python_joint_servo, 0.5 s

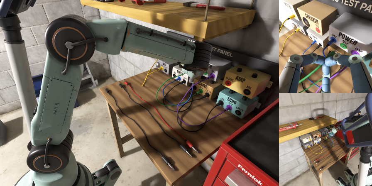R joints 20 7 92 65 55 28, 622 -18 184, 61 52 -60, 32 -85 -41, 2, tips 0 -8 133, 6 4 129, -9 7 133. Torso joints 8. Base. Camera 96 -428 535, 40 70 -60, 84 -53 -6
arm.servo_j([0.347, 0.127, 1.598, 1.133, 0.951, 0.494])
arm.gripper.move(0.002)
arm.move_thumb(0.000, -0.008, 0.133)
arm.move_index(0.006, 0.004, 0.129)
arm.move_middle(-0.009, 0.007, 0.133)
torso.move(0.008)
base.move(0.000, 0.000, 0.000)

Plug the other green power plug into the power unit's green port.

arm.servo_j([0.339, 0.220, 1.566, 1.180, 0.912, 0.431])
arm.gripper.move(0.000)
arm.move_thumb(0.000, -0.002, 0.129)
arm.move_index(0.005, 0.003, 0.128)
arm.move_middle(-0.002, 0.001, 0.127)
